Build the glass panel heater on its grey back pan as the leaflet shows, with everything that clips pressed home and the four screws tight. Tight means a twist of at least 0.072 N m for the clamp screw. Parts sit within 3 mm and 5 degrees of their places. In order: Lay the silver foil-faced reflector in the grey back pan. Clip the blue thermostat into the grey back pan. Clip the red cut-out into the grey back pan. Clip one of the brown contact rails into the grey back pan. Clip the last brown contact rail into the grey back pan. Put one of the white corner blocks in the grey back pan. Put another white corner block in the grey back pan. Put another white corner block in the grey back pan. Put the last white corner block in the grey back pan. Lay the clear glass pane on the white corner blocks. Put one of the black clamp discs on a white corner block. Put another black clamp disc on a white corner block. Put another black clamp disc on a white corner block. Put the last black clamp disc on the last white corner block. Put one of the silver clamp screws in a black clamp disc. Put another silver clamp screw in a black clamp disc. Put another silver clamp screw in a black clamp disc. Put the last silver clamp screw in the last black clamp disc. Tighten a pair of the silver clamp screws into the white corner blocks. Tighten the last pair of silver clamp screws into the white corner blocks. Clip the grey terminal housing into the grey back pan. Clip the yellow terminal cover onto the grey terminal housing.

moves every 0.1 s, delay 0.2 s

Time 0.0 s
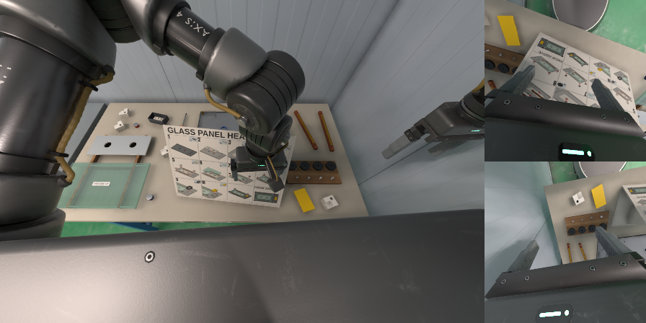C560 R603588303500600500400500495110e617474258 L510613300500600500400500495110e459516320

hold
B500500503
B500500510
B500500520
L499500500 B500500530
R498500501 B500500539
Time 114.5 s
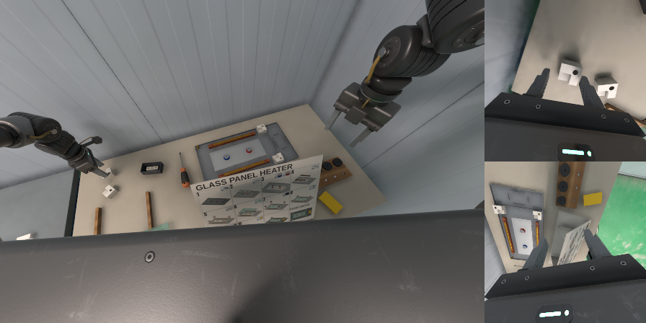C560 R570593322500600500566500425069e625506300 L343668335500600500561500421058e354562286

L501512499
L500510500
L500507500
hold
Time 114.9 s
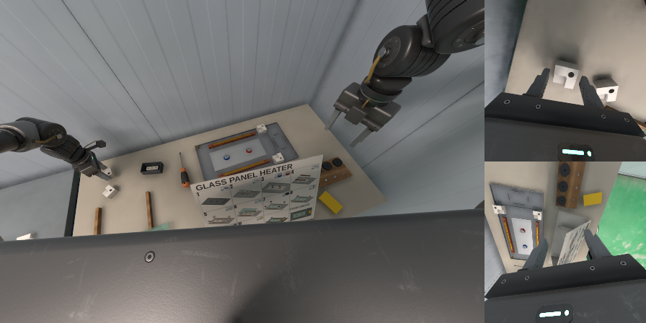C560 R570593322500600500566500425069e625506300 L344673333500600500560500420058e355564287

hold
L500500500
L500500500500500500460
L500500500500500500460
L500500500500500500460
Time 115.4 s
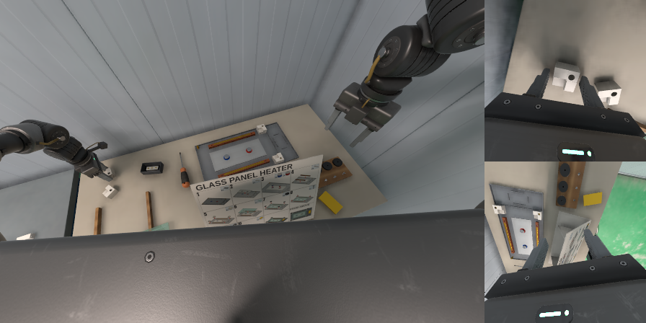C560 R570593322500600500566500425069e625506300 L344674333500600500560500420058e355565287

L500500500500500500460
L500500500500500500490
L500500500500500500490
L500500500500500500490
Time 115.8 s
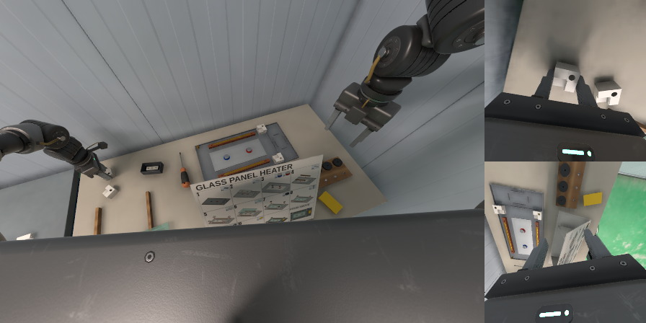C560 R570593322500600500566500425069e625506300 L344674333500600500560500420041e355565287

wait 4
L500497500
L500494500
L501485500500499500500
L503478501500498500500
L509471503500494500500
L515471505500488500500
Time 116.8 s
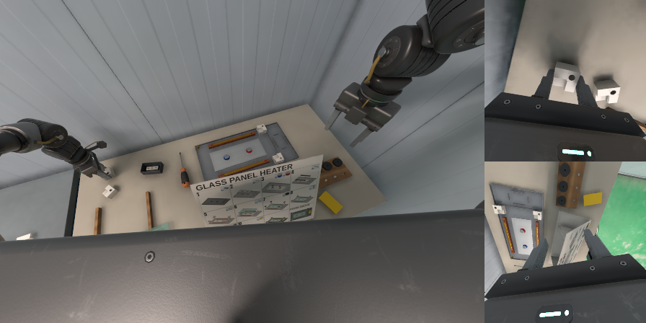C560 R570593322500600500566500425069e625506300 L344671333500600500561500421041e354562285

L525476509500480500500
L534484512500473499500
L543492515500467499500
L547497517500463500500
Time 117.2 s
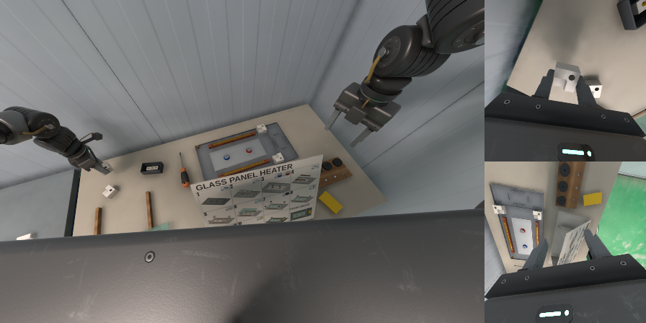C560 R570593322500600500566500425069e625506300 L351661336500600500575500433041e353558285

L550499518499461500500
L550500517499460500500e517505524
L550500518500460500500
L551500518500460500500
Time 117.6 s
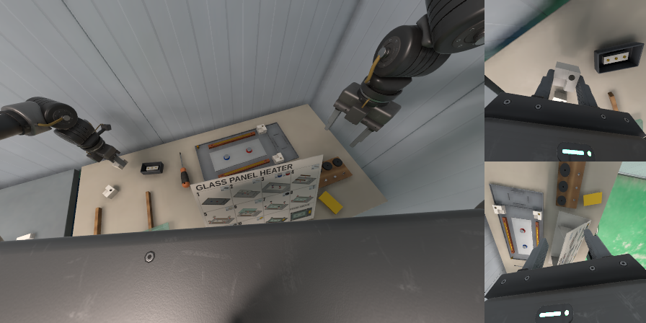C560 R570593322500600500566500425069e625506300 L369660342500600500597500476041e358560292

L550499517500460500500
L550499517500460500500
L550500517500460500500
L550500518500460500500
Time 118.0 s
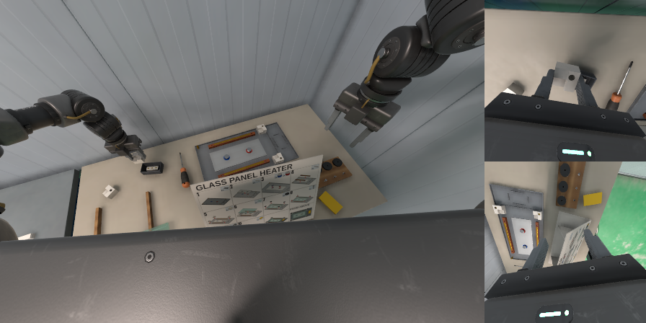C560 R570593322500600500566500425069e625506300 L388660348500600500596500528041e366564301

L550500518500459500500
L551499518500459500500
L551499518501459500500e535505526
L550499518500460500500e537501525
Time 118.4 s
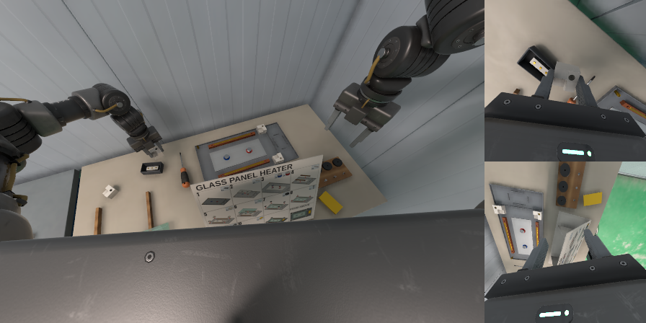C560 R570593322500600500566500425069e625506300 L407660355500600500569500573041e377569310

L550499518500460500500e540496526
L549499518500460500500e542498524
L546500517501462500500e541501521
R500500500 L543501515500465500500e541500518
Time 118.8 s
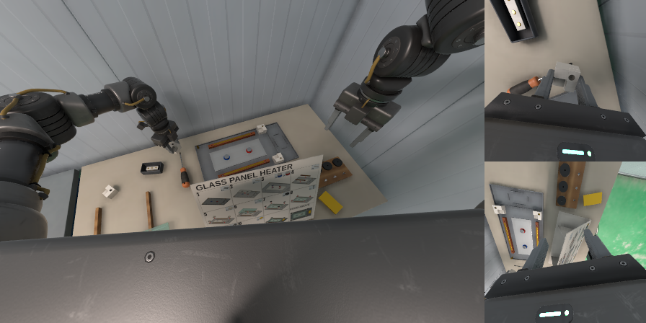C560 R570593322500600500566500425069e625506300 L426660362500600500522500597041e393568320

L537504513500470500500e537502514
L530506511500476500500e532505510
L520510507501483500500e521508505
L513511504501489500500e515509503
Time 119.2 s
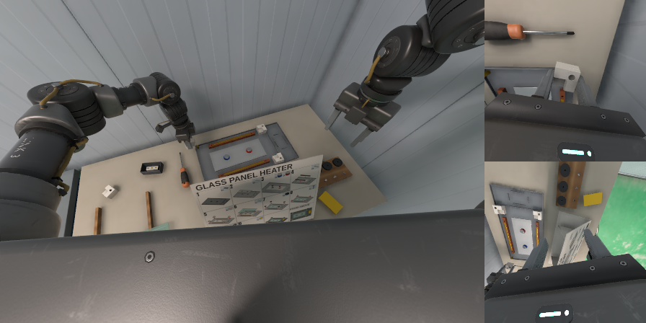C560 R569593322500600500566500425069e624506300 L442661367500600500479500598041e407569325

L505510502
L502506501500498500500
L500503500
hold
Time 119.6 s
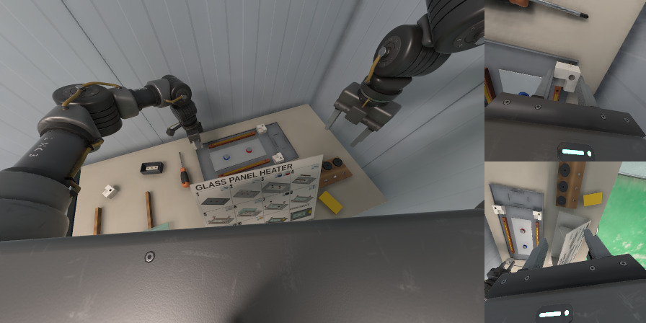C560 R570593322500600500566500425069e625506300 L447665369500600501466499594041e411572326

hold
hold
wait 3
L500503501
L501506502499501500500
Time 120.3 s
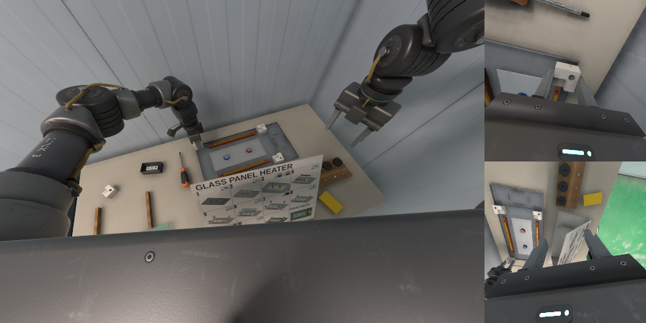C560 R570593322500600500566500425069e625506300 L447665369500600500466500594041e412572326

L501508501
L501507501
L500505500
L500504500
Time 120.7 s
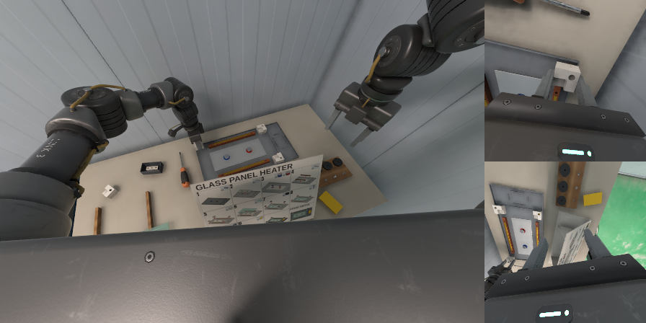C560 R570593322500600500566500425069e625506300 L447667369500600499467501594041e414573326

hold
hold
hold
L500503500
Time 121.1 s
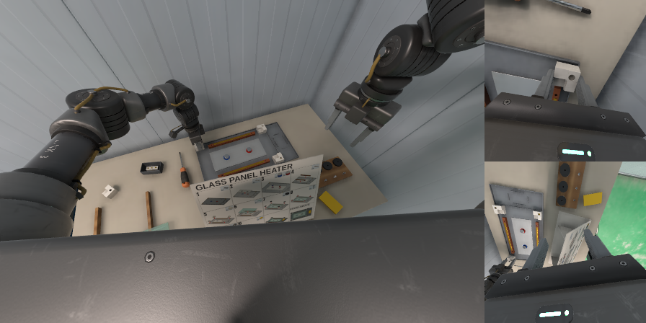C560 R570593322500600500566500425069e625506300 L447669369500600499467500594041e414574326

L500506500
L500508500
L500508500
L500506499
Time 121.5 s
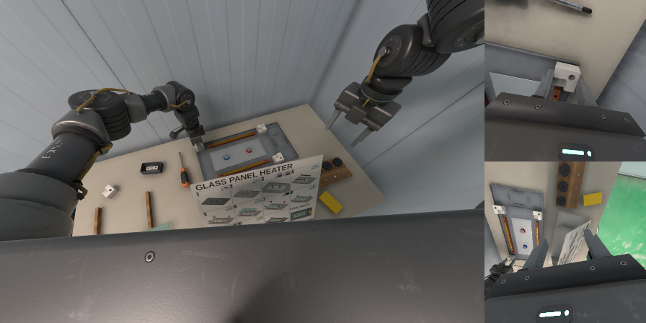C560 R570593322500600500566500425069e625506300 L447671369500600499466500594041e415575326

L500504499
L500502500
hold
hold
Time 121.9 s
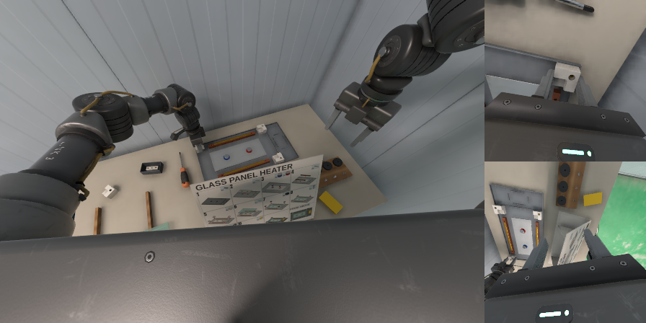C560 R570593322500600500566500425069e625506300 L447673369500600499467500594041e416577325

L500500500500500500511
hold
hold
hold
hold
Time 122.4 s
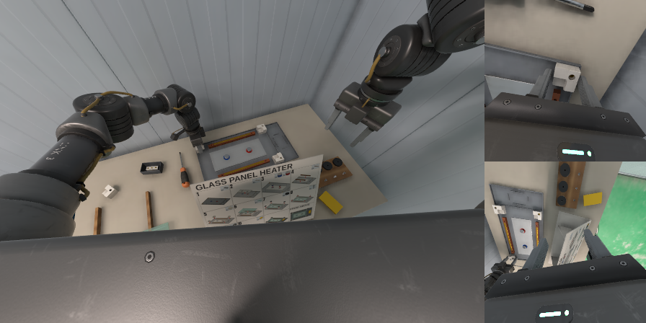C560 R570593322500600500566500425069e625506300 L447673369500600500467500594052e416577325

L500497500
L500494500
L499486499
L497480498500501500506
L491476495500502500500
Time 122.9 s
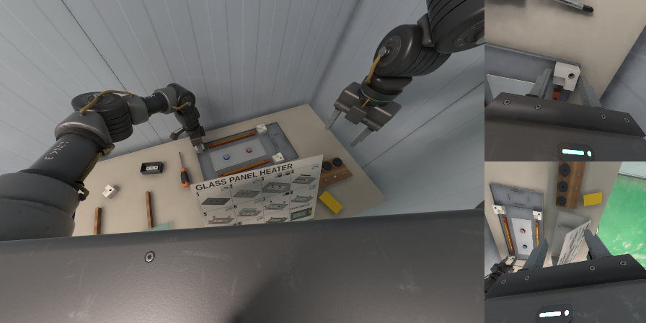C560 R570593322500600500566500425069e625506300 L447671369500600500467500594052e415575326

L484478490500504500500
L474483483500506500500
L464490477500509500500
L455495473500511500500
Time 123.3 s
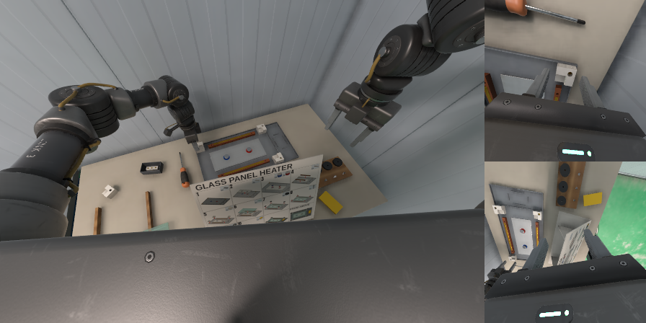C560 R569593322500600500566500425069e624506300 L442663366500600500471500596058e405570324

L450497470500513500500
L448498468499514500500e448492471
L447498467499514500500e450490469
L448499467499514500500e453489467
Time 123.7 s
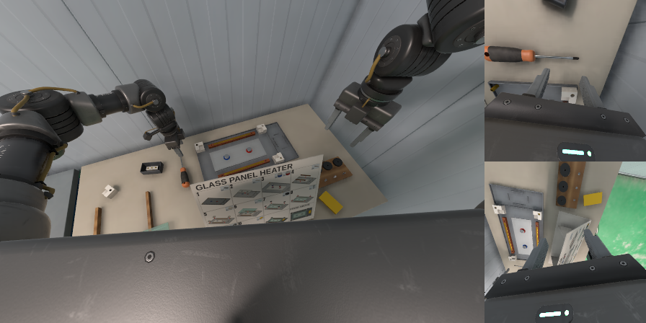C560 R570593322500600500566500425069e625506300 L423661355499600500487500599058e385568316

L447499467500514500500
L447499467500514500500
L446498467500514500500
L447499467499514500500
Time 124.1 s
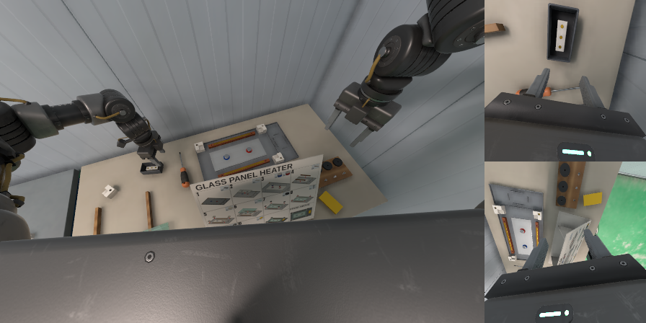C560 R570593322500600500566500425069e625506300 L403660343500600500506500600058e367564302

L447499467500514500500
L448499467500513500500
L447498467500513500500e473491456
L448498468500514500500e477490458
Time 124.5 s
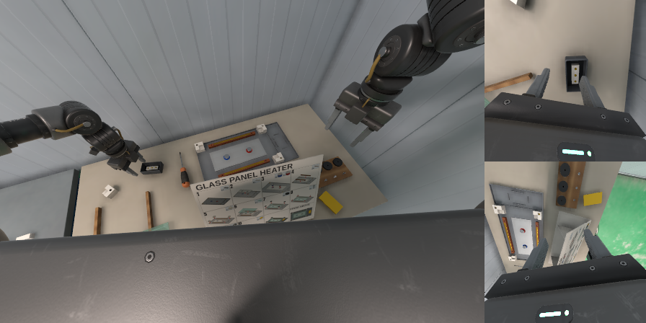C560 R570593322500600500566500425069e625506300 L383660331500600500524500597058e354562286

L450499470500513500500e481492461
L455502472500512500500e484494463
L460504475500510500500
L470509481500508500500
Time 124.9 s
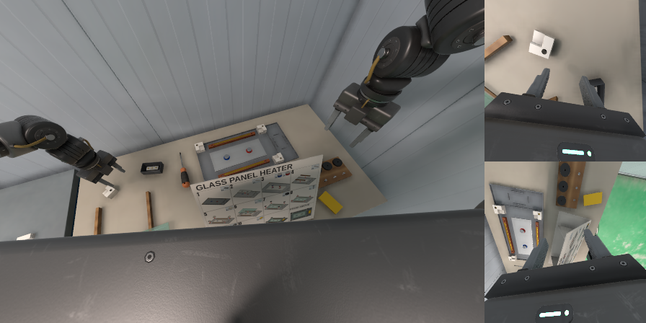C560 R570593322500600500566500425069e625506300 L363660320500600500540500592058e346559271

L478513487500506500500
L487516492
L492516495500502500500
L497512499
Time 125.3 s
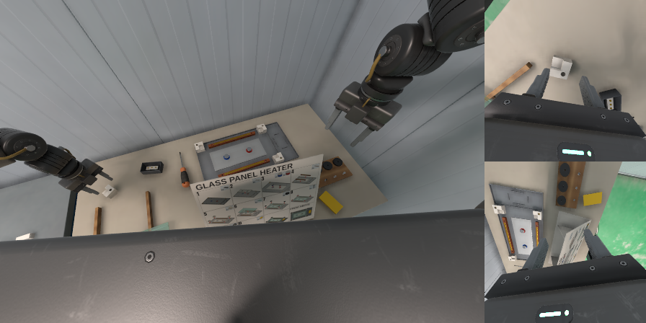C560 R570593322500600500566500425069e625506300 L354664314500600500548500588058e344559265

L499508499
L500503500
hold
hold
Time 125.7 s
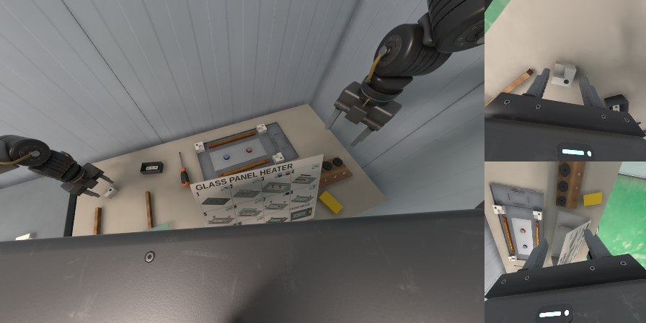C560 R570593322500600500566500425069e625506300 L353668313500600500549500587058e344561265

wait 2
L503502498499501500500
L504505496499502500500
L504510495
L502513497500501501500
L501513500
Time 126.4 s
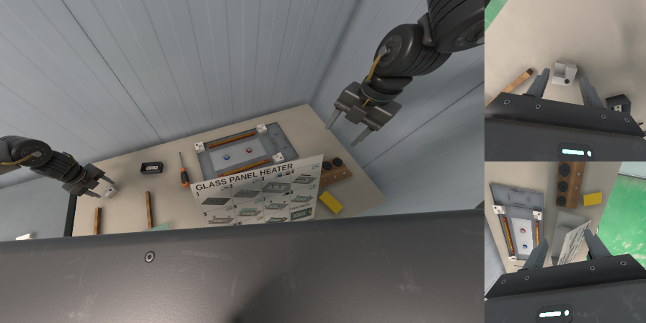C560 R570593322500600500566500425069e625506300 L354669312500600499550500587058e344562266

L500510500
L500505500
hold
hold
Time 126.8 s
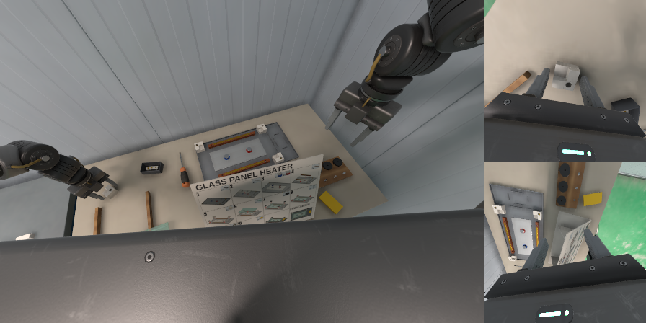C560 R570593322500600500566500425069e625506300 L354674312500600499550501586058e345563267

L500500500500500500460
L500500500500500500460
L500500500500500500460
L500500500500500500460
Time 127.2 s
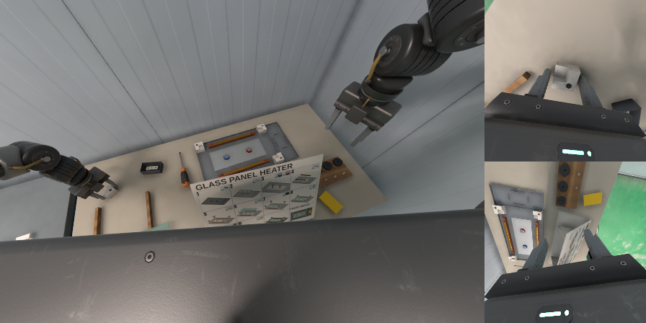C560 R570593322500600500566500425069e625506300 L354674312500600499550501586042e345563267

L500500500500500500490
L500500500500500500490
L500500500500500500490
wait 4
L500497500
L500494500
L501486500500501499500
L503479500500502499500
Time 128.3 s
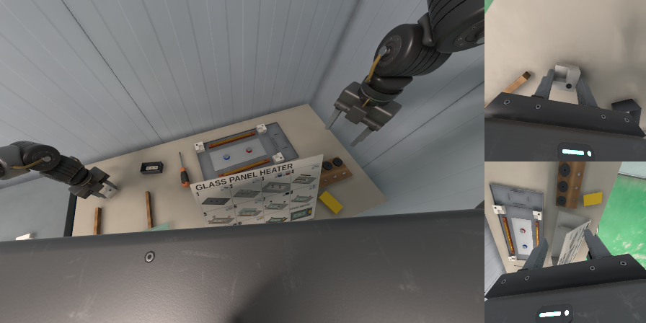C560 R570593322500600500566500425069e625506300 L354673312499600499550501586041e345563267

L508472501500505500500
L515471501500509500500
L527476503500516500500
L538483504500522500500e503493511
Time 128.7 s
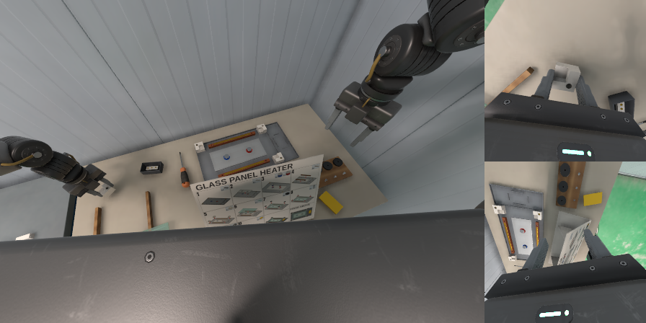C560 R570593322500600500566500425069e625506300 L356665312500600500554500584041e344559264

L550491506500529500500e507496522
L555496506500533500500
L559499507500535500500
L560499507500536500500
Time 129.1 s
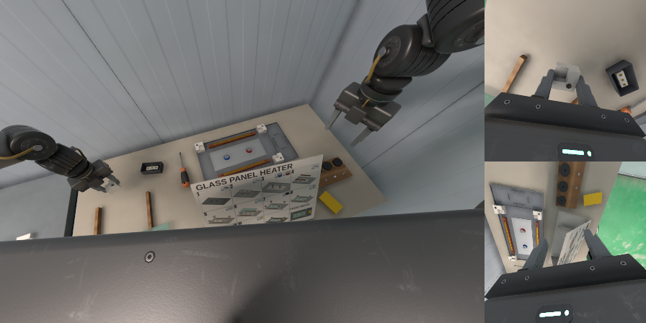C560 R570593322500600500566500425069e625506300 L371660314500600500577500564041e346558271

L561500506500536500500
L561500506500536499500e525504544
L561500506500536499500
L560499507500535500500
